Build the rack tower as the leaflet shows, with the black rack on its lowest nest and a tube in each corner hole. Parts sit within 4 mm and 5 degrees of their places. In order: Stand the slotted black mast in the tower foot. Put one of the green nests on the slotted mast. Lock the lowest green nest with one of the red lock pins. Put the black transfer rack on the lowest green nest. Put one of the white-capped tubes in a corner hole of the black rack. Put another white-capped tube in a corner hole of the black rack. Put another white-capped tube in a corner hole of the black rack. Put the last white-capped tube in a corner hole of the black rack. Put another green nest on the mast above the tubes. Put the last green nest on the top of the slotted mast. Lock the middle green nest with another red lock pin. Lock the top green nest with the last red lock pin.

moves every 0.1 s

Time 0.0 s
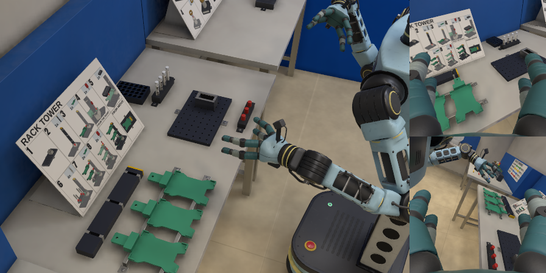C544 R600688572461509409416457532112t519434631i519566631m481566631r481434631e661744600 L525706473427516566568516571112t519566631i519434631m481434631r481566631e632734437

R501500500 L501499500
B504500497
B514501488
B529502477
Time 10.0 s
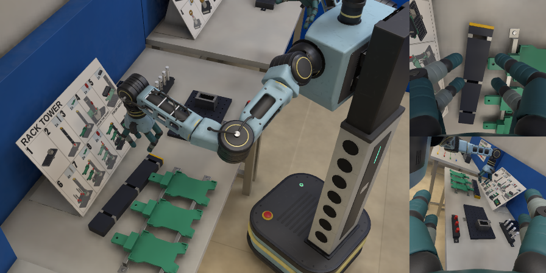C544 R578688610438509422427457553112t519434631i519566631m481566631r481434631e644744620 L454737498503599511594501466040t519529631i519473631m481473631r481528631e519699460

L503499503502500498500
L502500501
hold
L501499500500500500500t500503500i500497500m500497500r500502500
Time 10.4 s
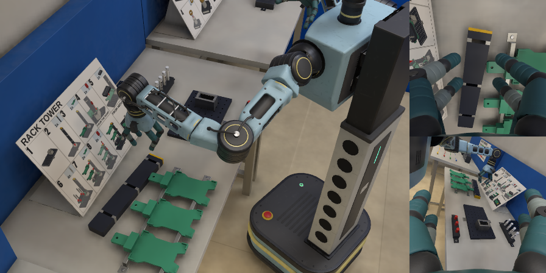C544 R578688610438509422427457553112t519434631i519566631m481566631r481434631e644744620 L454737499505599512594500466041t519529631i519471631m481472631r481529631e519699460

L500501497498501501500t500511500i500489500m500488500r500511500
L497504493496502502500
L493510485492503504500
L489516477487505507500i500496500
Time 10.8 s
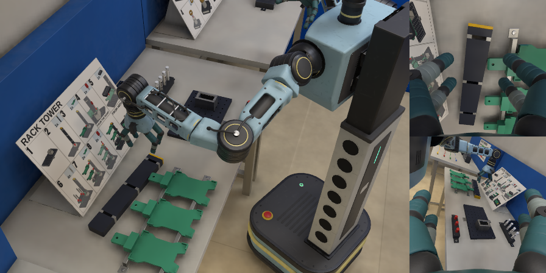C544 R578688610438509422427457553112t519434631i519566631m481566631r481434631e644744620 L453738497503600509593500465061t519539631i519462631m481461631r481538631e519699460

L485522469483507509500
L482526464480508510500
L482528464480508509500
L483528467481507508500
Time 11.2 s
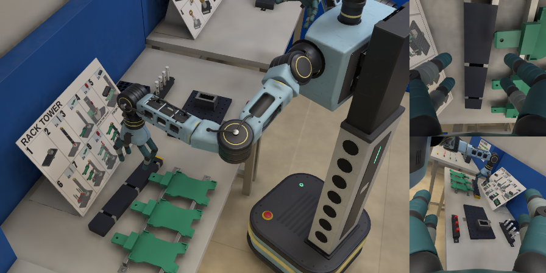C544 R578688610438509422427457553112t519434631i519566631m481566631r481434631e644744620 L447746487494599490590501457063t519540631i519460631m481460631r481540631e519698459

L487524475485505507500
L492519483489504505500
L496512491
hold
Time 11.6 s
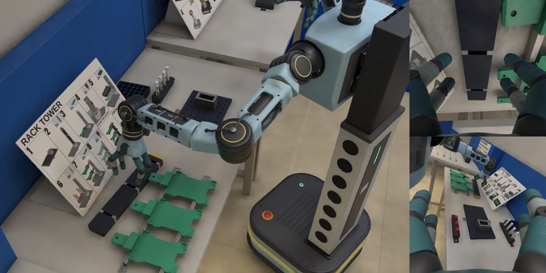C544 R578688610438509422427457553112t519434631i519566631m481566631r481434631e644744620 L443753480488596476588500453063t519540631i519460631m481460631r481540631e519698459

hold
hold
hold
L501504499
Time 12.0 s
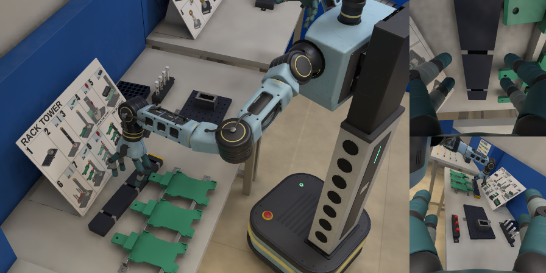C544 R578688610438509422427457553112t519434631i519566631m481566631r481434631e644744620 L443754479487596476588500452063t519540631i519460631m481460631r481540631e519698459

L501509498
L500518496e499497500
L499524496
L499527497
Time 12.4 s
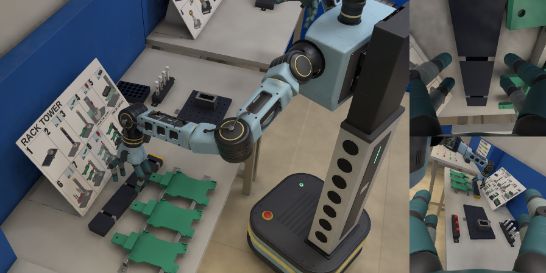C544 R578688610438509422427457553112t519434631i519566631m481566631r481434631e644744620 L443760478487596476588500453063t519540631i519460631m481460631r481540631e519697459

L499526498
L501520499
L501514499
hold
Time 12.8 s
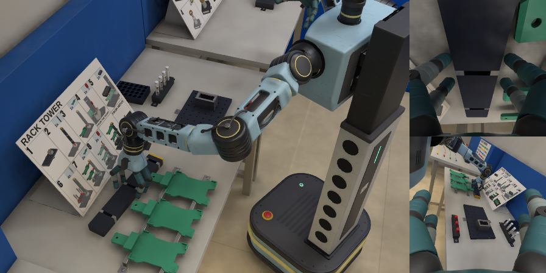C544 R578688610438509422427457553112t519434631i519566631m481566631r481434631e644744620 L442767478487596476588500453063t519540631i519460631m481460631r481540631e517697460

hold
hold
Lt500494500i500506500m500506500r500495500
Lt500498500i500502500m500502500r500499500
Lt500492500i500512499m500511499r500489499
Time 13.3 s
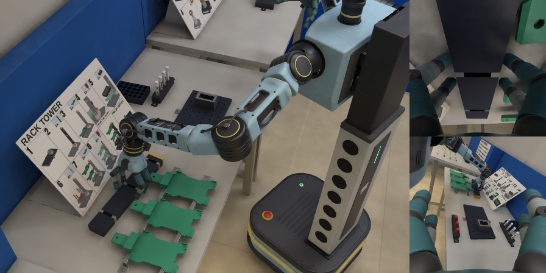C544 R578688610438509422427457553112t519434631i519566631m481566631r481434631e644744620 L442767478487596476588500452057t519536631i519463631m481463631r481538631e517697460

Lt500495500i500505500m500504500r500496500
Lt500495500i500505500m500505500r500495500
Lt500496499i500507499m500507499r500493499
Lt500486497i500522495m500522495r500478495
Lt500478494i500535489m500534489r500466489
Lt500476493i500537486m500537486r500464486
Li500537487m500536487r500464487
hold
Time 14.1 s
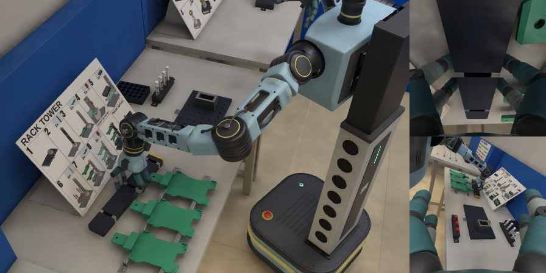C544 R578688610438509422427457553112t519434631i519566631m481566631r481434631e644744620 L442767478487596476588500452048t519532630i519468631m481468631r481532631e517697460

hold
L500494501
L498488502
L494477504
L491467507
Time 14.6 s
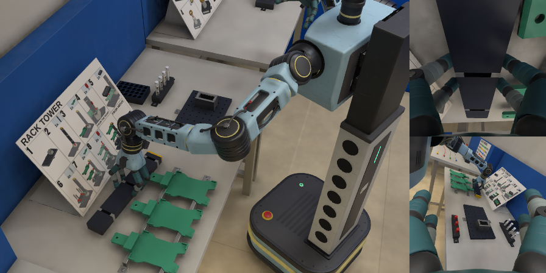C544 R578688609438509422427457553112t519434631i519566631m481566631r481434631e644744620 L441764478487596476588500453048t519532630i519468631m481468631r481532631e517696460

L490458510
L492456513501500500500
L500458521504499498500
L511462530508499496500
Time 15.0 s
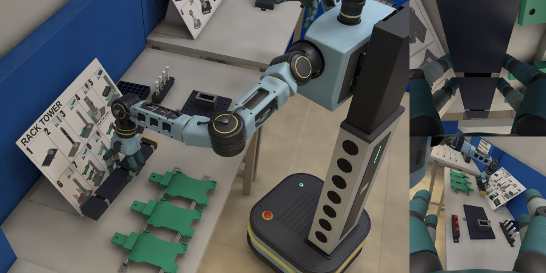C544 R578688610438509422427457553112t519434631i519566631m481566631r481434631e644744620 L439751483488597478588500453048t519532630i519468631m481468631r481532631e515694462

L523466541512498494500
L532469550516497492500e502502499
L538471555519497491500e502503499
L540472556520497490500
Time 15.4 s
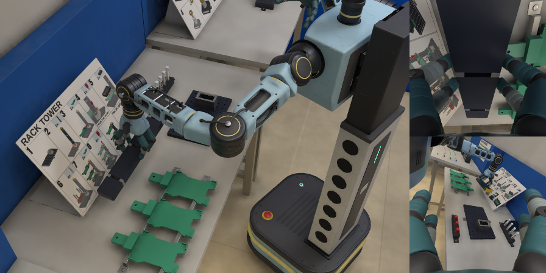C544 R578688610438509422427457553112t519434631i519566631m481566631r481434631e644744620 L448742499497600495590501456048t519532630i519468631m481468631r481532631e515694462

L541472556521497489500
L541472557522497489500
L541473557523498489500
L541474556524498489500
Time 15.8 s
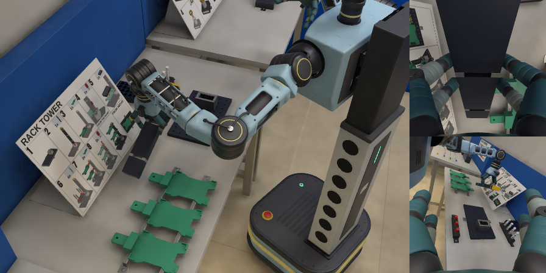C544 R578688610438509422427457553112t519434631i519566631m481566631r481434631e644744620 L461734518508598519591501459048t519532630i519468631m481468631r481532631e516697462

L540474555525498488500e503510501
L539474554525498488500e504512501
L538475552525498489500e504512501
L538476551525498489500
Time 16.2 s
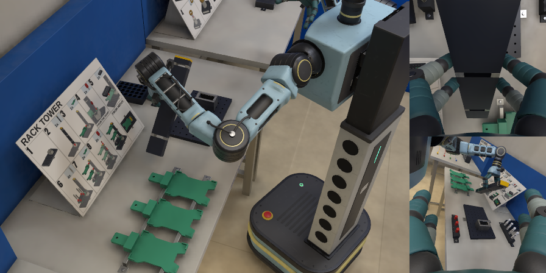C544 R578688610438509422427457553112t519434631i519566631m481566631r481434631e644744620 L473727535518588544592501461048t519532630i519468631m481468631r481532631e517701462

L537477550525498489500
L536477549525498489500
L535478548525498490500
L534478547526498490500
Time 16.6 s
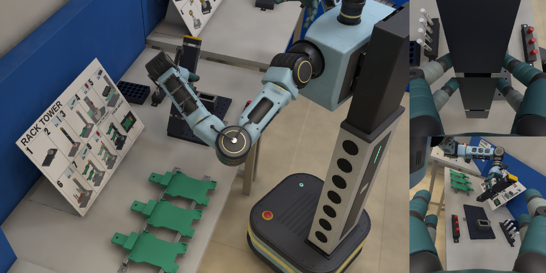C544 R578688610438509422427457553112t519434631i519566631m481566631r481434631e644744620 L484720552526571565593500463048t519532630i519468631m481468631r481532631e519707463

L534479546526498490500
L533480544526499490500e511524507
L532480543526499490500e511524508
L531482542525498491500
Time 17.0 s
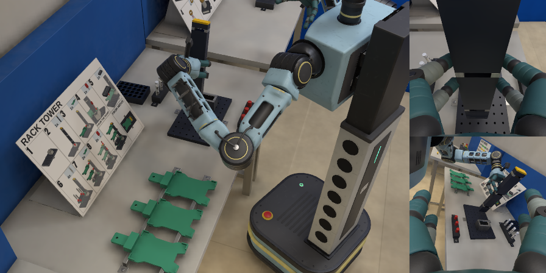C544 R578688610438509422427457553112t519434631i519566631m481566631r481434631e644744620 L493714565531551580593500464048t519532630i519468631m481468631r481532631e522714465

L527487536522498492500
L522493529518499493500
L515499519512499495500
L509503511
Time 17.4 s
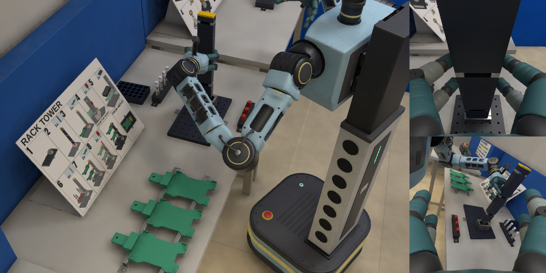C544 R578688610438509422427457553112t519434631i519566631m481566631r481434631e644744620 L500711575533531589594500465048t519532630i519468631m481468631r481532631e525721468

L505504504
L503502501502500500500
hold
L502499500501500500500
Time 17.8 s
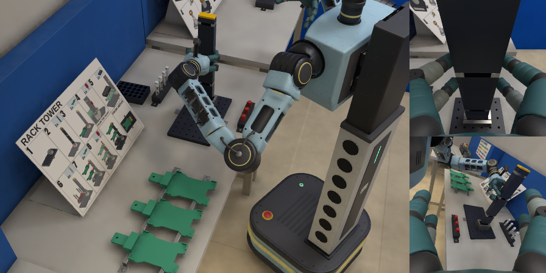C544 R578688610438509422427457553112t519434631i519566631m481566631r481434631e644744620 L501713576533528590594500466048t519532630i519468631m481468631r481532631e526723469

hold
hold
L502499500
L502501500
L502505500
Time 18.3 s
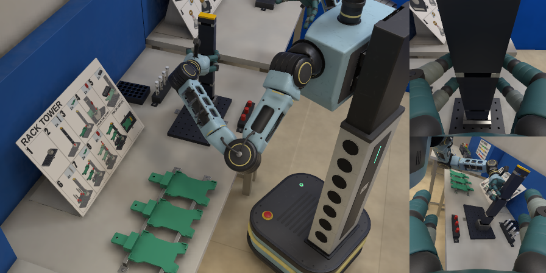C544 R578688610438509422427457553112t519434631i519566631m481566631r481434631e644744620 L501713576533528590594500466048t519532630i519468631m481468631r481532631e527723469

L501508500
L501512500
L501516499
L502519499500500499500
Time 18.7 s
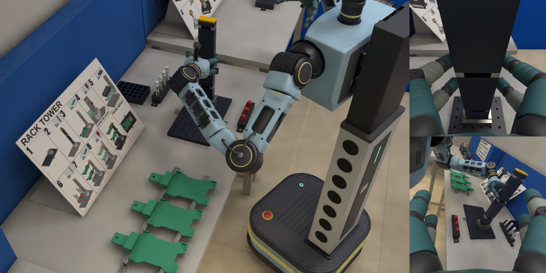C544 R578688610438509422427457553112t519434631i519566631m481566631r481434631e644744620 L501717577533527590594500466048t519532630i519468631m481468631r481532631e528724469

L502521499
L502519500
L502516500
L502511500
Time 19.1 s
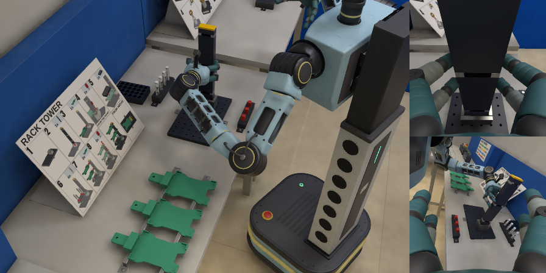C544 R578688610438509422427457553112t519434631i519566631m481566631r481434631e644744620 L501724576533527590594500466048t518532630i519468631m481468631r481531631e531726469

L501507500
hold
hold
hold
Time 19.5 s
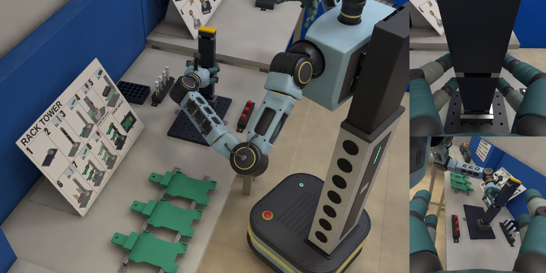C544 R578688610438509422427457553112t519434631i519566631m481566631r481434631e644744620 L501725576533527590594500466048t519532630i519468631m481468631r481531631e531727469

hold
L501499500500500500500
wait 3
L501500500t500486497i500523494m500523494r500478494
Lt500498500i500504500m500504500r500496500
L502501500t500502500i500498500m500498500r500502500
Lt500503500i500496500m500496500r500504500
Lt500507500i500493500m500493500r500508500
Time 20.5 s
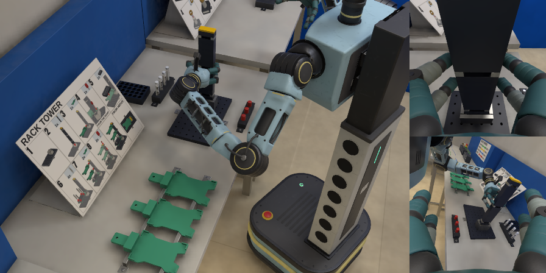C544 R578688610438509422427457553112t519434631i519566631m481566631r481434631e644744620 L501726576533527590594500466054t519535630i519465631m481464631r481535631e531727469

Lt500508500i500492500m500492500r500508500
Lt500505501i500495500m500495500r500505500
hold
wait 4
L500498498
